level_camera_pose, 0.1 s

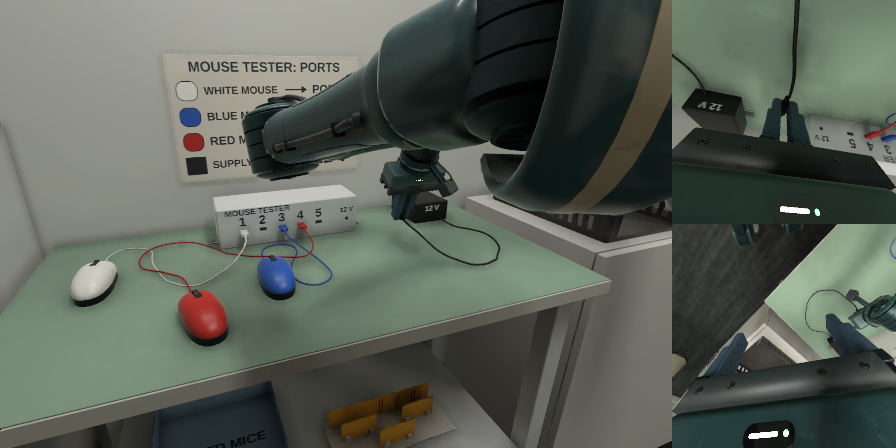R 375 -36 562, 0 100 0, -98 0 17, 110. L 134 265 754, -13 91 40, -95 1 -32, 10. Base. Camera 327, 0 36 93, 100 0 0
R594491390500600500402500517110 L533566439487591540405501468010 B500500500

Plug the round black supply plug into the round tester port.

L521566437487591540406501466000
